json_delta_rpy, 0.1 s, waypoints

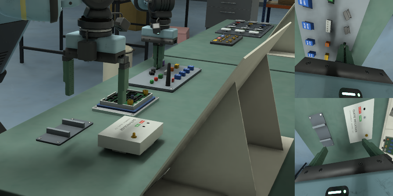R 610 -268 114, 1 0 -100, 100 5 1, 109. L 466 381 28, 1 0 -100, -100 -5 -1, 4. Base. Camera 1104 -1095 412, -39 87 -30, 90 43 5

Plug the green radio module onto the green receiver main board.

{"right": {"position": {"x": -0.2, "y": 0.1, "z": -0.3}}, "left": {"position": {"x": 0.0, "y": 0.0, "z": 10.0}, "rotation": {"roll": -0.2, "pitch": -0.2, "yaw": -0.9}, "grip": 0.00}, "base": {"forward": -0.2, "left": 0.2, "turn_left": 0.0}}
